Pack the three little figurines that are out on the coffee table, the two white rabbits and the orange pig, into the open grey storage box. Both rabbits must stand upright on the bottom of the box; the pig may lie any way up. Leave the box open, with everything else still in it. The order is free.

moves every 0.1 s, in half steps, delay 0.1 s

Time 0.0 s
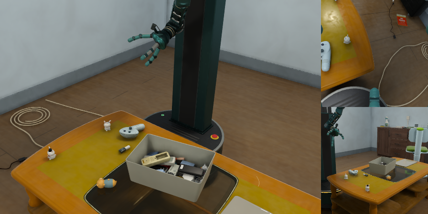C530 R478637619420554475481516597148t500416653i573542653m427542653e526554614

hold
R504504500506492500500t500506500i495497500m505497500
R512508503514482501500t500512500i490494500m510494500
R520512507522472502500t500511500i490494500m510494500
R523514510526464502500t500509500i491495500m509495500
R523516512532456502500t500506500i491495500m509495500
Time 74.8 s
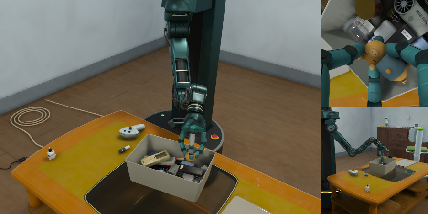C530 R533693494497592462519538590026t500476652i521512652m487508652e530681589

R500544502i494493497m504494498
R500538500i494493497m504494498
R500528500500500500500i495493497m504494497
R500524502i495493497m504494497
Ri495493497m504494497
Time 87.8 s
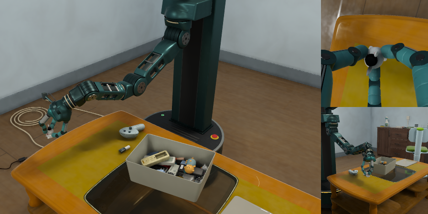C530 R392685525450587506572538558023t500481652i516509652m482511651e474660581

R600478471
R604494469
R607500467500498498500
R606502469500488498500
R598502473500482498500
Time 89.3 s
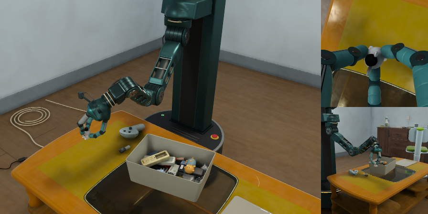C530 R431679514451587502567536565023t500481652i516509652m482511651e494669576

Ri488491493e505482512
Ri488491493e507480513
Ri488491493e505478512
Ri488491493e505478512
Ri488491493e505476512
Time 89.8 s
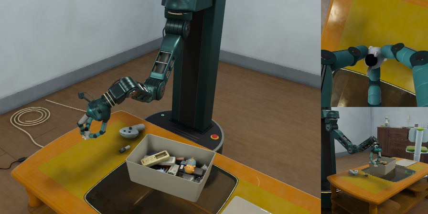C530 R431679514451587502567536565023t500481652i516509652m482511651e495664578

Ri488491493e505474512
R500500500i488491493e505472512
Ri488491493e505476510
Ri488491493m510494496e503482508
R500500500i488491493e504488506
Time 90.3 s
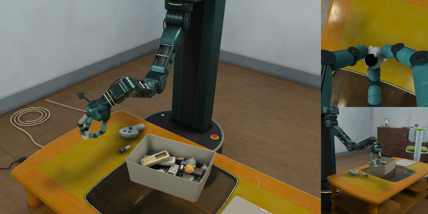C530 R431679514451587502567536565023t500481652i516509652m482511651e496657581

Ri488490493e502492504
R500498500i488490493
Ri488490493
Ri488490493
Ri488490493
Ri488490493
R510498497500498502500i488490493
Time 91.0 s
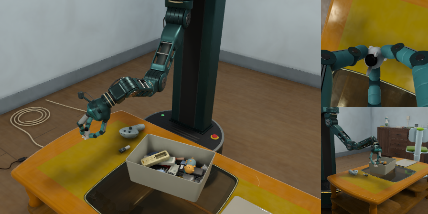C530 R431679514451587502567536565023t500481652i516509652m482511652e497655582

R549498485498488500500i488490493
R588498476498480500500i488490493
R604498471500478500500i488490493
R606498469502476500500i488490493
R606500469500476498500i488490493
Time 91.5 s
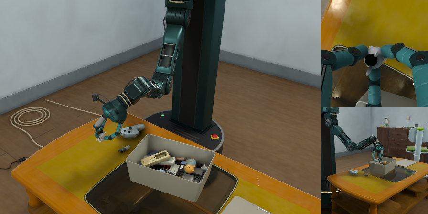C530 R448679508451587494558537573023t500481652i516509652m482511652e504659583

R604502471500476500500i488490493
R600500473500478500500i488490493
R594500472500480500500i488490493
R584506476500480500500i488490492
R570514481500482502500i488490492
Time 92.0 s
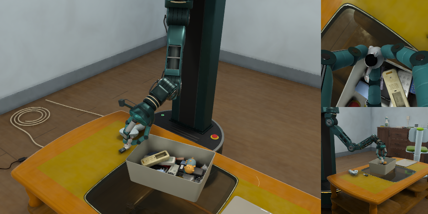C530 R475679500453587485541537583023t500481652i516509652m482511652e515663584

R551526486500482502500i488490492
R533538490500486500500i488490493
R514540497500492498500i488490493
R504530498i488490493
R500518500i488490493
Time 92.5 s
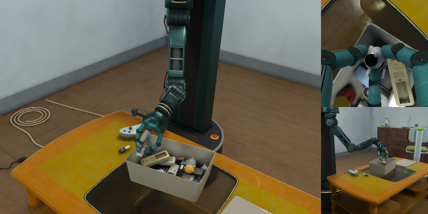C530 R485687498454587479531537587023t500481652i516509652m482511652e520665587

Ri488490493
Ri488489493
Ri488489493
R498502500i488489493
R496516500i488489492m510495495
R494532500i488489492
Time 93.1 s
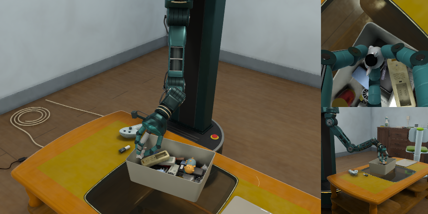C530 R485689497455587479531537587023t500481652i516509652m482511652e520666587

R494548498t501509496i488489492
R496554496t501509496i488489493
R498554498t501509496i488489493
R498546500t501509496i488489493
R498542500t501509496i488489493
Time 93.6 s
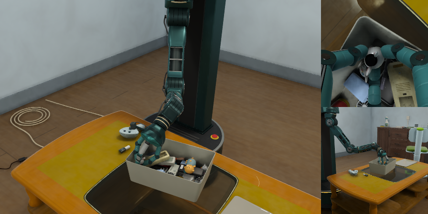C530 R484702497455587480531537587023t500481652i516509652m482511652e519667589

R500538498t501509496i488489493
R500532500t501509496i488489493
R500526500t501509496i489489493
R500520502t501509496i489489493
R500518502t501509496i489489493
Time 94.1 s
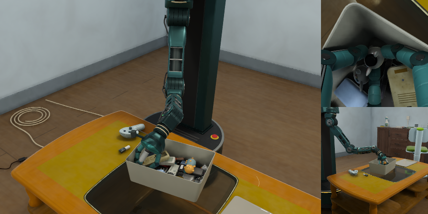C530 R484709497454586479531538587023t500481652i516509652m482511652e520668590

R498518500t501509496i489489493
R500514502500500500500t501509496i489489493
R500512504t501509496i489489493
R500510502i489489493
R500506502i489489493
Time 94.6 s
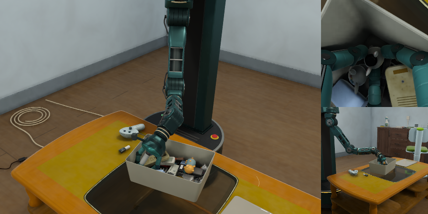C530 R484713497454586479531538587023t500481652i516509652m482511652e520668591

Rt501510496i489489493
Rt501510496i489489493
Rt501510496i489489493m509495496
Rt500507497i492492495m507496497
Rt500502499i498498499m502499499
Rt500499500i501500500m499500500
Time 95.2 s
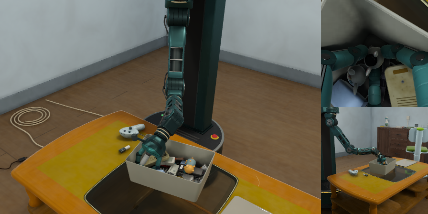C530 R484714497454586479531538587023t500481652i516509652m481511652e520668591

Rt500499500i501501500m499501500
Rt500498500i502501500m498501500
hold
hold
Ri503502500
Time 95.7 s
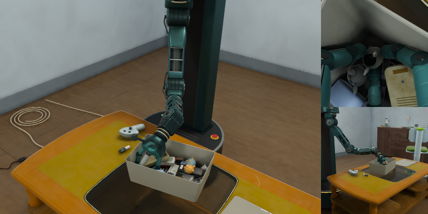C530 R484714497454586479531538587026t500477652i516509651m480511651e520668591

R498498500t500500499m498501500
R500490502i504502501
R502478502i505503501
R502464502
R502456502m501499500
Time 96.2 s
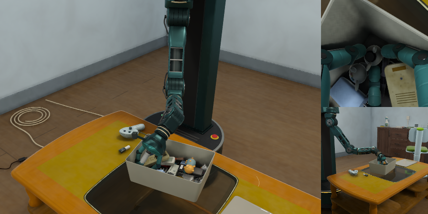C530 R485711498454586479531538587029t500477651i518510651m479512651e520669591

R500448500m502499500
R500440500
R500438498
R500440498t500499501m500500501
R500444500m499501501
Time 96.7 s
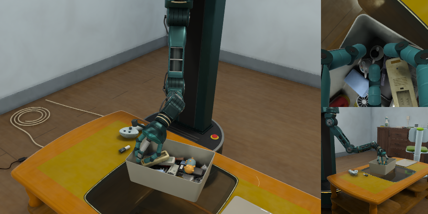C530 R485696498454586479531538587030t500477651i521512652m480511651e520668590

R500454500t500499501
R500474500
R500490500t500499500
Ri500500501
hold
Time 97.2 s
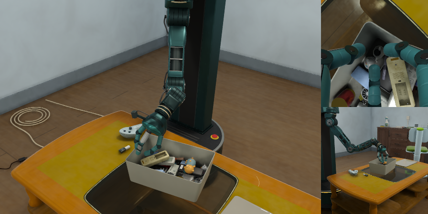C530 R485688498454587479531538587031t500476652i521512652m479512652e520666588

R500496502498500498500t500496500i503502500m496502500
R503476512493506491500t500491500i508505500m491505500
R504456526487512483500t500486500i513507500m487507500
R507446539484516477500t500483500i515509500m485509500
R511448549482516475500t500483500i516509500m484509500
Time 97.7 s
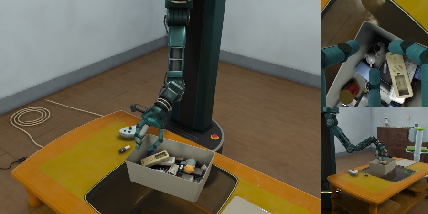C530 R486682501461588475539541583054t500464652i530517653m470517652e519667589

R512456557482518473500t500483500i516509500m484509500
R514466563482518471500t500483500i516509500m484509500
R515476569484518471500t500482500i516509500m484509500
R517484571488516473500t500485500i516509500m484509500
R516490563490514477500t500486500i516509499m484509499
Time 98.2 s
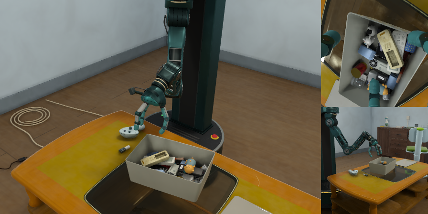C530 R490673517479591465561541568109t500436653i554531653m446531653e518672596

R512494555491512479500t500481500i516509500m484509500
R509496545493512483500t500488501
R508496533495508488500t500493500m494503500
R505498516496504494500t500497500i501501500
Rt500498499
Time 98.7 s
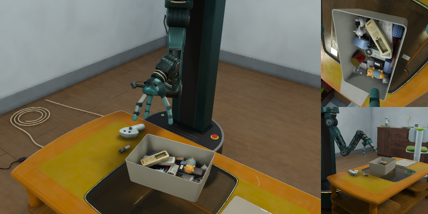C530 R493671529489590459573536559148t500417653i573542653m427542653e518676604

R500500500
hold
hold
hold
hold
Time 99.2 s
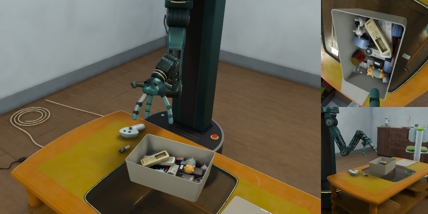C530 R493671529489590459573536558148t500415652i573542653m427542653e518676605

hold
hold
hold
hold
hold
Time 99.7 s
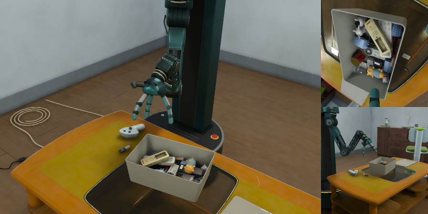C530 R493671529489590459573536558148t500415652i573542653m427542653e518676605

done
